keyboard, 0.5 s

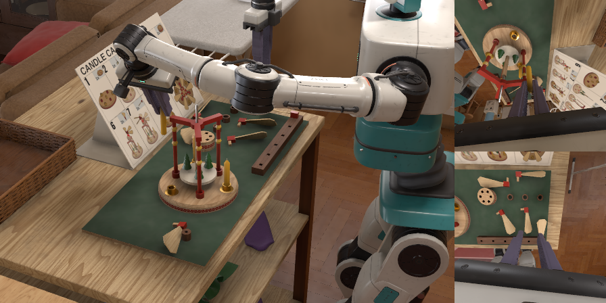R 98 904 1889, 1 100 -1, 53 0 85, 34. L -150 871 1571, 18 87 47, -93 0 37, 13. Base. Camera 1109, 0 53 85, 100 0 0

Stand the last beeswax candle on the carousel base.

L> d14 f79 s46 x4
